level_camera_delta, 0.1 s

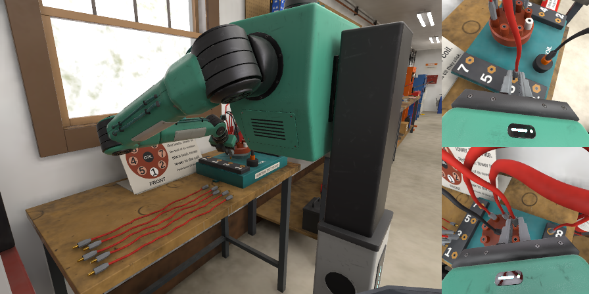R 89 247 1278, -68 72 16, 21 -1 98, 14. L 32 309 1064, 29 71 64, 89 4 -45, 14. Base. Camera 446, -1 26 97, 100 3 0

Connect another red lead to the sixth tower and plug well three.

R499499499500500500486 L500500499500500500486 B500500500
